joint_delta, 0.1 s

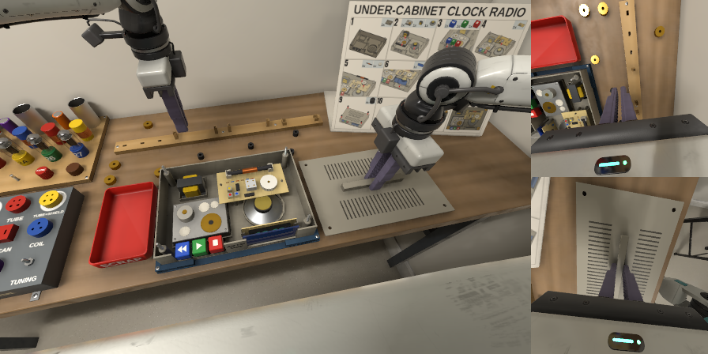R joints 103 67 -114 118 -91 77 -42, 390 -311 23, 0 0 -100, -100 -3 0, 15. L joints 107 13 -117 62 -64 78 -46, 576 111 96, 0 0 -100, 100 3 0, 8. Torso joints 325. Base. Head -10 55. Camera 141 -13 463, 56 -10 -82, -17 -99 0

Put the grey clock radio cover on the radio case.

R544503517506541545496485 L507497485500514493496501
